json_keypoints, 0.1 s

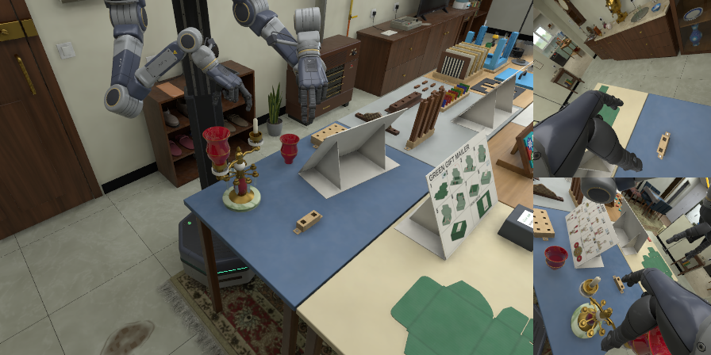R 323 74 384, 0 -1 -100, 42 91 -1, 96, tips 15 -12 123, 24 106 124, 6 106 125, -10 40 66, -21 39 59. L 537 260 454, 1 1 -100, -99 13 0, 96, tips 15 10 123, 24 -103 125, 6 -104 125, -10 -40 66, -21 -40 59. Base. Camera 1386 -27 917, -76 16 -63, 20 98 0
{"right": {"points": [323.6, 74.5, 503.9, 299.1, 21.0, 384.3, 347.7, 126.3, 383.5], "thumb": [15.2, -12.4, 122.9], "index": [23.8, 105.9, 124.2], "middle": [5.9, 106.4, 125.2], "ring": [-9.8, 40.4, 66.0], "little": [-21.4, 39.0, 59.4]}, "left": {"points": [536.1, 258.5, 574.1, 479.3, 267.3, 453.8, 594.3, 252.0, 454.4], "thumb": [15.0, 10.1, 123.3], "index": [23.7, -102.8, 125.3], "middle": [6.2, -104.4, 125.2], "ring": [-9.8, -39.8, 66.0], "little": [-21.4, -39.6, 59.0]}, "base": [0.0, 0.0, 0.000]}

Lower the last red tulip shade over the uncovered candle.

{"right": {"points": [300.7, 113.4, 476.3, 281.3, 59.2, 356.1, 320.6, 168.3, 356.5], "thumb": [15.1, -12.7, 123.2], "index": [23.7, 106.2, 124.3], "middle": [5.8, 106.6, 125.2], "ring": [-9.9, 40.6, 65.5], "little": [-20.7, 39.1, 58.8]}, "left": {"points": [553.1, 307.1, 584.4, 496.6, 315.9, 464.0, 611.7, 300.9, 464.8], "thumb": [14.9, 10.1, 123.3], "index": [23.7, -105.3, 125.0], "middle": [6.2, -104.6, 125.1], "little": [-21.2, -39.6, 58.4]}, "base": [0.0, 0.1, 0.000]}
